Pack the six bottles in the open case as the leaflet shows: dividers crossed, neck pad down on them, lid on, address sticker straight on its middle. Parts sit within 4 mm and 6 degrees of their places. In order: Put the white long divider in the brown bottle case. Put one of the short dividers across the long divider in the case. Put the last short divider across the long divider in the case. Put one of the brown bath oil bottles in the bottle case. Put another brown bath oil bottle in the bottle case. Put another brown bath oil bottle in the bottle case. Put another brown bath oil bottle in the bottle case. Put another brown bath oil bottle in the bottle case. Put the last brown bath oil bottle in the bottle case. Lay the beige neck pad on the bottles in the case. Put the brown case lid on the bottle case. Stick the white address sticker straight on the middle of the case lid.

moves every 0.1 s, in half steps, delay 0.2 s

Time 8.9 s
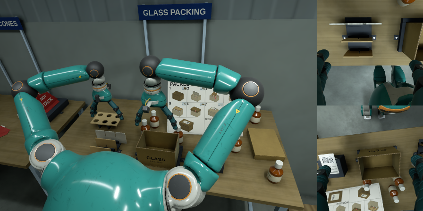C534 R486628405501600500404501528126t500425646i512574647m488574647e555582381 L425645446500600501596500472126t500575645i512426647m488426647e353600431

hold
R500492498e501508513 L500490498e501506502
R500472494502500499500e497516526 L499470496502500499500e504510509
R500456494504500499500e493512529 L499454496504500499500e506508510
R499450496e489502520 L499448498e511498505
R499454498e485496509 L500454500502500500500e513494499
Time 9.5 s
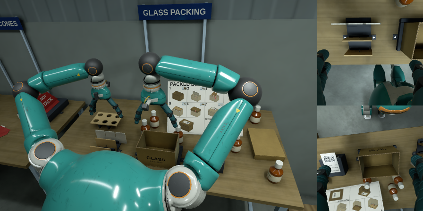C534 R485623404501600501404501527126t500425646i512574647m488574647e555584384 L425640446501600502596500472126t500575645i512426647m488426647e353601432

R501472502e486504505 L500474500500500502500e513502497
R504488509498500500500e490510498 L503490505496500501500e513504491
R503504511496500501500e495522505 L502510509e511516499
R502510509e498520510 L500514506498500501500e507518506
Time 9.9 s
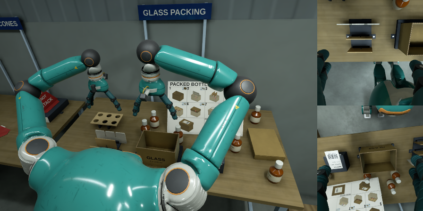C534 R485614404501600502404501527126t500425646i512574647m488574647e552585386 L425631446501600502596500472126t500575645i512426647m488426647e356601432

L500508502498500501500
hold
hold
L497510503500512500500t500493500i500507500m500507500e493496496
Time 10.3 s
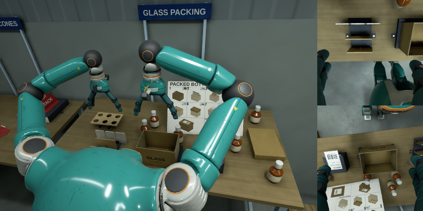C534 R486615405501600500404501527126t500425646i512574647m488574647e552588387 L425633447500600500596500472126t500575645i512426647m488426647e357603432

L495524513500524500500t500488500i500512500m500512500e486494490
L492528516500528500500t500488500i500512500m500512500e484492490
L492524515500530498500t500491500i500511500m500511500e486492490
L493524511500530500500t500493500i500511500m500511500e489504495
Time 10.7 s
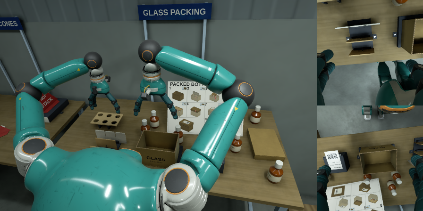C534 R486615405501600500404501527126t500425646i512574647m488574647e552587387 L424637449500600500591500458110t500565646i512437647m488437647e355602431

L493518511502530500500t500495500i500511500m500511500e492508498
L493520511500530500500t500495500i500511500m500511500
L493522511500530500500t500494500i500511500m500511500
L495518511500528498500t500492500i500511500m500511500
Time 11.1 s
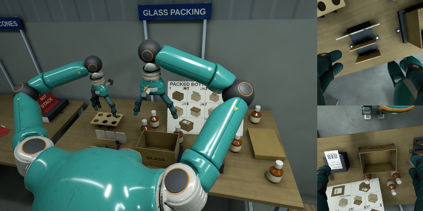C534 R486616405501600500404501527126t500425646i512574647m488574647e552588387 L423642451500600500579500438091t500557646i512449647m488449647e353604431

L496520509500528500500t500491500i500511500m500511500
L496518509500530500500t500491500i500512500m500512500
L496518509500530500500t500491500i500512500m500512500
L494518509500530500500t500491500i500512500m500512500
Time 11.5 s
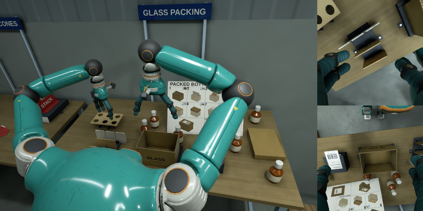C534 R486615405501600500404501527126t500425646i512574647m488574647e552587387 L422646453500600500565500424071t500549646i512461647m488461647e353606431

L494518509500530500500t500491500i500513500m500513500
L495518511500528500500t500489500i500507500m500507500
L496518509500528500500t500488500i500506500m500506500
L496518509500530500500t500487500i500504500m500504500
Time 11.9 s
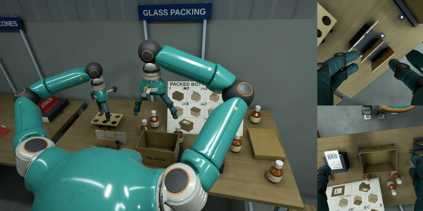C534 R486615405501600500404501527126t500425646i512574647m488574647e552587387 L421650455500600500546500411046t500538646i512475647m488475647e352609431

L496518509500530498500t500494499i500502499m500502499
L496518509500528498500t500493498i500507498m500507498
L493520511500528500500t500496500i500501500m500501500
L493520511500530500500t500494498i500504499m500504499
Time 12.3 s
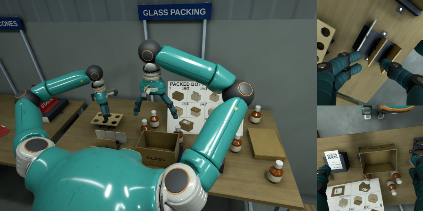C534 R486615405501600500404501527126t500425646i512574647m488574647e552587387 L420655458501600500522500402028t500526645i512480646m488480646e351612431

L493522511500530500500t500488497i500507498m500507498
L493524513502530500500t500499500i500501500m500501500
L493524513502530500500i500497501m500497501
L493526513500528500500
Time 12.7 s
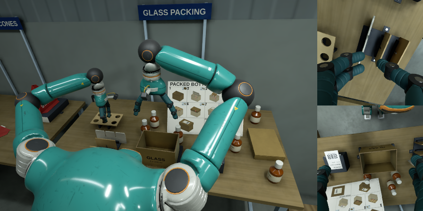C534 R486615405501600500404501527126t500425646i512574647m488574647e552587387 L418660461501600500499500400014t500516643i512485645m488485645e350615431

L493528513500526500500t500502501i500496501m500496501
L496526509500518500500
L499522506500510500500
L500512502
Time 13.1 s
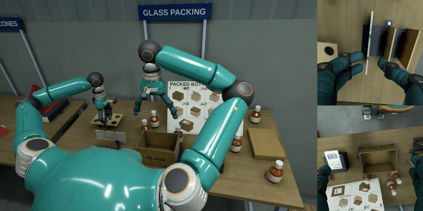C534 R486615405501600500404501527126t500425646i512574647m488574647e552587387 L417666463500600500480500402023t500521645i512480646m488480646e350618430

hold
hold
hold
hold
hold
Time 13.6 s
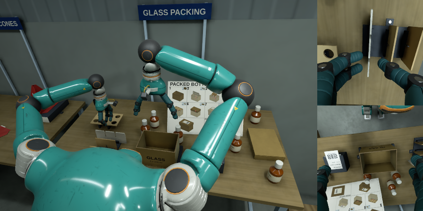C534 R486615405501600500404501527126t500425646i512574647m488574647e552587387 L417667463500600500479500402024t500521645i512480647m488480647e350619430

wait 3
L500524502t500499500i500501500m500501500
L501548502t500495499i500504499m500504499e500514500
L502560500t500499500i500501500m500501500
R500500500 L502558500500502500500t500496499i500504499m500504499
L500554498t500499501i500501501m500501501
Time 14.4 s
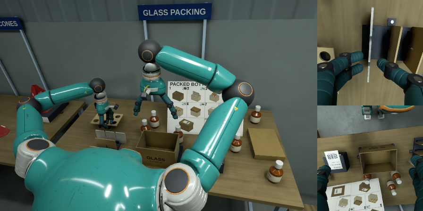C534 R486615405501600500404501527126t500425646i512574647m488574647e552587387 L417675464500600500479500402019t500518645i512482646m488482646e349621430

L500544500t500497499i500502499m500502499
L500534500t500501500i500499500m500499500
L500524500t500497499i500503499m500503499
L500512500t500498501i500502501m500502501
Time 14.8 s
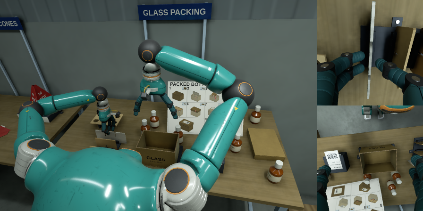C534 R486615405501600500404501527126t500425646i512574647m488574647e552587387 L417685464500600499478500402016t500517645i512484646m488484646e350625430

L500504500t500497501i500503501m500503501
Lt500497501i500503501m500503501
Lt500496500i500505500m500505500
Lt500495500i500505500m500505500
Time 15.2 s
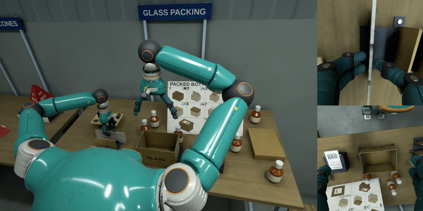C534 R486615405501600500404501527126t500425646i512574647m488574647e552587387 L417687464500600500478500402011t500514646i512486647m488486647e350627430

Lt500495500i500506500m500506500
Lt500495500i500505500m500505500
L500496500t500499500i500506500m500506500
L500478500t500496498i500503498m500503498
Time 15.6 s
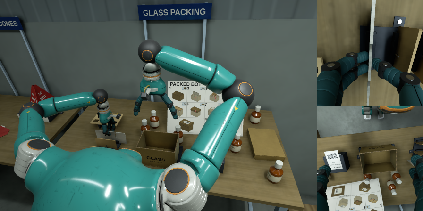C534 R486615405501600500404501527126t500425646i512574647m488574647e552587387 L417687464500600500478500402002t500510646i512491647m488491647e350627430

L502456500t500492496i500506497m500506497
L507442498t500487494i500507496m500507496
L512434493t500489494
L530422487t500489495i500508497m500508497
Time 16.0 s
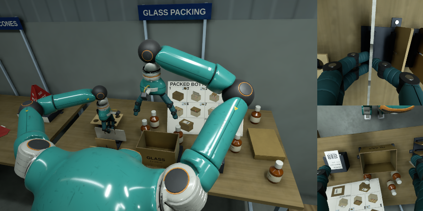C534 R486615405501600500404501527126t500425646i512574647m488574647e552587387 L418679463500600500478500402000t500509645i512492647m488492647e350623431

L549416479502500500500i500508496m500508496
L568418470
L580428462
L591442459502500500500e574468527
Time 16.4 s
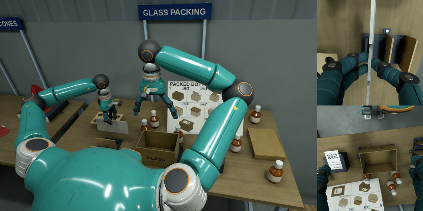C534 R486615405501600500404501527126t500425646i512574647m488574647e552587387 L428661459500600501478501402000t500508645i512492647m488492647e357616434

L597454459502498499500e579452522
L600468455502498499500e584456517
L604482456
L606494457502500499500
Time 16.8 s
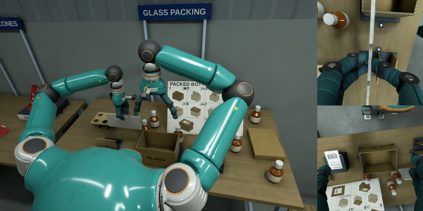C534 R486615405501600500404501527126t500425646i512574647m488574647e552587387 L449651449500600503479503402000t500508645i512492646m488492646e375608440

L606504457502500499500
L599508459502500499500
L588510463502500499500
L571512471
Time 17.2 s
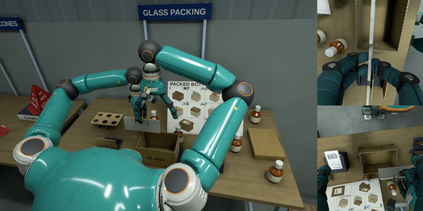C534 R486615405501600500404501527126t500425646i512574647m488574647e552587387 L469650440500600504479504402000t500508645i512492646m488492646e392607441

L553514478
L532516488
L514518495
L504512499500500498500
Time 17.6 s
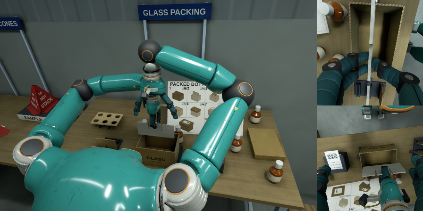C534 R486615405501600500404501527126t500425646i512574647m488574647e552587387 L484654434500600505479505402000t500508645i512492646m488492646e410607439

hold
hold
L499514496504500499500
L500528492506502500500
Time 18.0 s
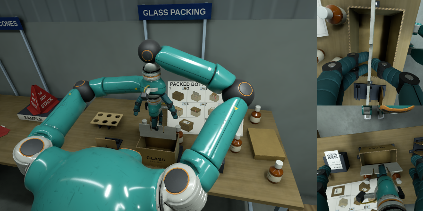C534 R486615405501600500404501527126t500425646i512574647m488574647e552587387 L484655434501600505479505402000t500508645i512492646m488492646e410608439

L499538496
L500546498
L500562500
L500574498
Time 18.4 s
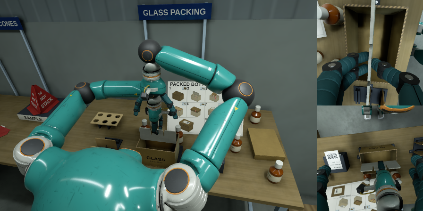C534 R486615405501600500404501527126t500425646i512574647m488574647e552587387 L484663433501600508478508403000t500508645i512492646m488492646e410612440

L499578498
L498574500
L498560500
L500544500
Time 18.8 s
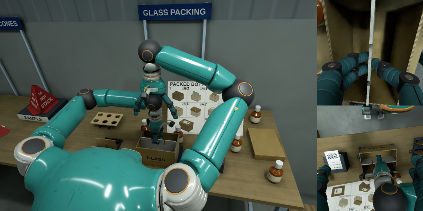C534 R486615405501600500404501527126t500425646i512574647m488574647e552587387 L484680433501600508478508403000t500508645i512492646m488492646e409621440

L500532500
L500524500
L500512500
hold
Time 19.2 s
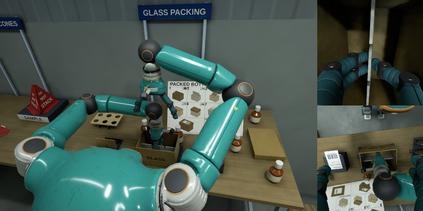C534 R486615405501600500404501527126t500425646i512574647m488574647e552587387 L484688433502600508478508403000t500508645i512492646m488492646e409626440

hold
Lt500492497i500506498m500506498
Lt500497499i500502499m500502499
Lt500501500i500499500m500499500
Lt500502500i500498500m500498500
Lt500504500i500497500m500497500
Lt500504500i500496500m500496500
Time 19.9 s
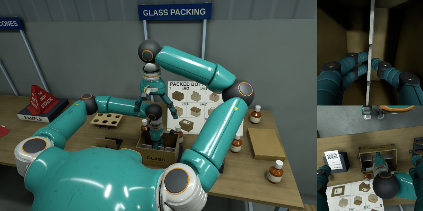C534 R486615405501600500404501527126t500425646i512574647m488574647e552587387 L484688433502600508478508403002t500510645i512490647m488490647e409626440

Lt500505500i500496500m500496500
Lt500503500
Lt500502500
hold
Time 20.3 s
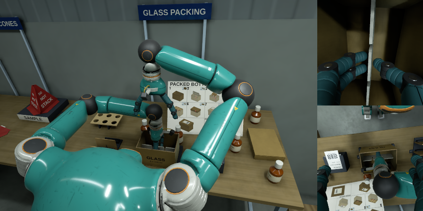C534 R486615405501600500404501527126t500425646i512574647m488574647e552587387 L484688433502600508478508403011t500515645i512487647m488487647e409626440

hold
hold
hold
hold
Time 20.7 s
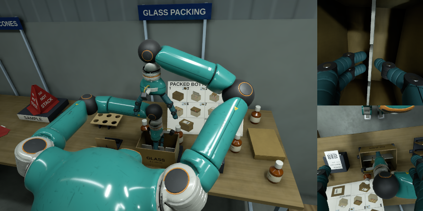C534 R486615405501600500404501527126t500425646i512574647m488574647e552587387 L484688433502600508478508403012t500515645i512486647m488486647e409626440

L500474500
L500446500
L502430500
L498428501t500504500i500496500m500496500
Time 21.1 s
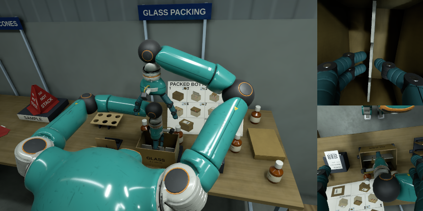C534 R486615405501600500404501527126t500425646i512574647m488574647e552587387 L484684433502600508478508403012t500515645i512486647m488486647e409625440

L480434514t500506500i500494500m500494500
L457444524498500501500
L424466532496500501500
L398486536496500501500
